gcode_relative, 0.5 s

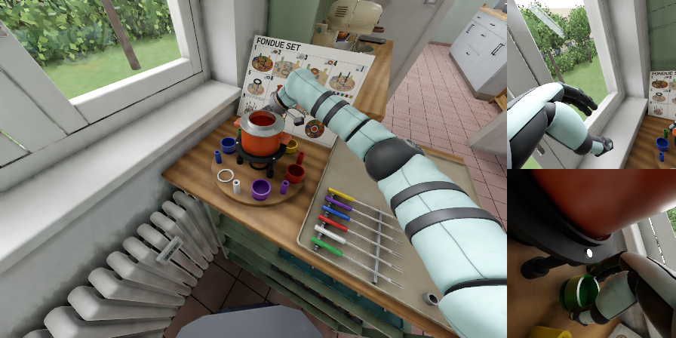R 683 -90 48, 25 0 -97, -1 100 0, 45, tips 13 9 104, 18 67 105, 4 66 105. L 396 226 486, 36 -42 -83, -92 -33 -23, 45, tips 12 -10 104, 20 -67 105, 6 -68 105. Base. Head -6 36. Camera 200 -9 424, 64 -9 -76, -11 -99 3

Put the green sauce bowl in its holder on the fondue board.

T1 G91 G1 X-0.1 Y0.2 Z-0.9 A0.0 B0.0 C0.0 S49.2
T1 M100 (thumb) -1.6 -21.3 2.8
T1 M100 (index) 0.3 14.2 2.4
T1 M100 (middle) 0.2 10.7 2.3
T2 G91 G1 X0.0 Y0.0 Z0.0 A0.0 B0.0 C0.0 S44.9
